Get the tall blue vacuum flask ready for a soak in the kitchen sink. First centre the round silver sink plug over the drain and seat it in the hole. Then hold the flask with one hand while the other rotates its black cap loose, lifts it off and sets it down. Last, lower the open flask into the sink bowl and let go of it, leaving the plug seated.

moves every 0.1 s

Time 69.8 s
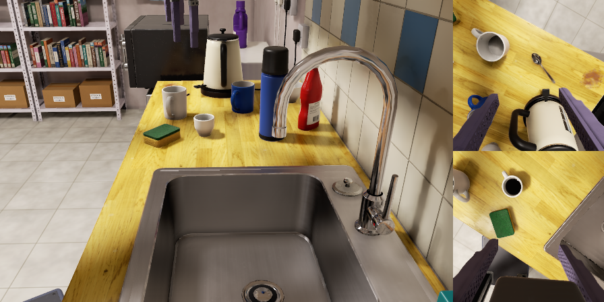C526 R470555512500600500555500417080e449492498 L452555603500600500445500583080e431492589

R499499499 L499499500
R501499496501501499500 L495499501501501499500
R505499491501502497500 L488499502502503498500
R512498481502504493500 L475498504504507495500
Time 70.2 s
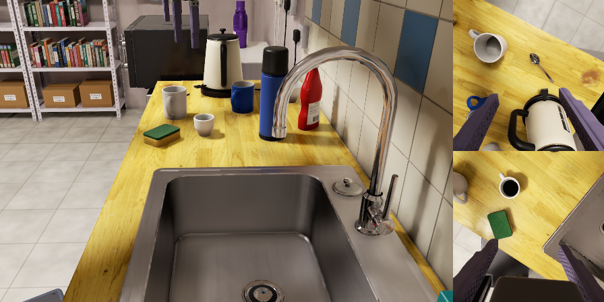C526 R471555510502600501554499416080e448492497 L450555604502600502447500585080e429492589

R518497470504507490500 L462497506507511493500
R523495460505509487500 L453496508509514491500
R526493456506510486460 L449494507511515491500
R528492454506510485460 L449493506512516492500
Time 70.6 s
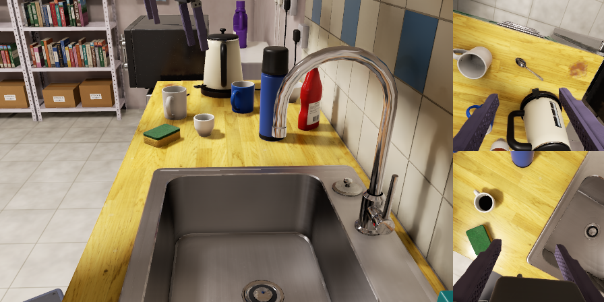C526 R480553495520598506543497410067e446492482 L432554607515598512463494593080e406492585

R528490454506510484467 L449492504513515493500
R528488454506511484500 L449491503514515494500
R528486455506511484500 L449490501515514495500
R528484454505511485500 L449488499515514496500
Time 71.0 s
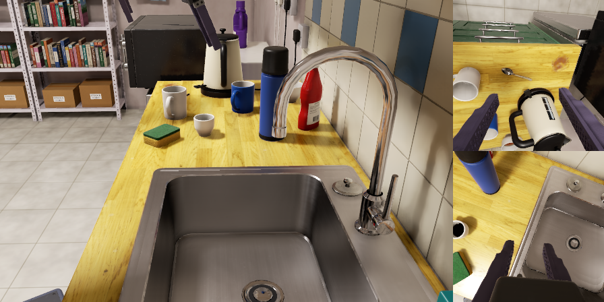C526 R491549477541591509529497404038e442492465 L412550608527593526481479596080e380492576

R528483454505510485500 L450487497516514497500
R527482455505510485500 L451487495516513498500
R526481457505510485500 L453486494517512499500
R521483464504508488500 L461487494514510500500
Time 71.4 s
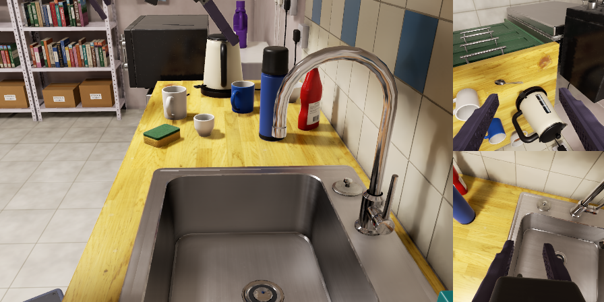C526 R501543459559580508515499401038e440492451 L393545607535585539497459591080e357492565

R515487475503506491500 L472490495510507500500
R509492486 L485494497506504500500
R504497494501502498500
hold
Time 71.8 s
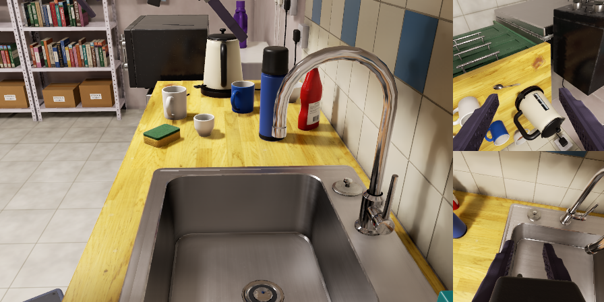C526 R504540454564577507511500401038e439492445 L388543606538582544502452588080e348492560

L500500501
hold
hold
hold
